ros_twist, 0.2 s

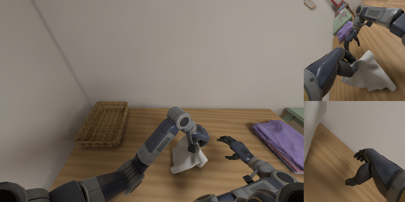R 378 -432 922, 45 13 -88, 85 23 47, 83, tips 15 -3 124, 21 96 125, 4 96 125, -13 96 121, -27 95 107. L 348 -222 1038, 0 -3 -100, -4 100 -3, 4, tips 18 -44 121, 21 -64 126, 4 -62 125, -13 -59 122, -28 -59 110. Base. Head 0 42. Camera 116 -2 1542, 74 0 -67, 0 -100 0

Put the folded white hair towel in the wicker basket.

right_twist: {linear: {x: 0.000, y: 0.000, z: 0.000}, angular: {x: 0.00, y: 0.00, z: 0.00}}
right_gripper: {position: 0.083}
right_thumb: {thumb_x: 0.000, thumb_y: 0.000, thumb_z: 0.000}
right_index: {index_x: 0.000, index_y: 0.000, index_z: 0.000}
right_middle: {middle_x: 0.000, middle_y: 0.000, middle_z: 0.000}
right_ring: {ring_x: 0.000, ring_y: 0.000, ring_z: 0.000}
right_little: {little_x: 0.000, little_y: 0.000, little_z: 0.000}
left_twist: {linear: {x: 0.012, y: 0.007, z: 0.067}, angular: {x: 0.00, y: 0.00, z: 0.08}}
left_gripper: {position: 0.000}
left_thumb: {thumb_x: 0.000, thumb_y: 0.000, thumb_z: 0.000}
left_index: {index_x: 0.000, index_y: 0.000, index_z: 0.000}
left_middle: {middle_x: 0.000, middle_y: 0.000, middle_z: 0.000}
left_ring: {ring_x: 0.000, ring_y: 0.000, ring_z: 0.000}
left_little: {little_x: 0.000, little_y: 0.000, little_z: 0.000}
cmd_vel: {linear: {x: 0.000, y: 0.000}, angular: {z: 0.00}}
head: {pan: 0.00, tilt: 0.00}
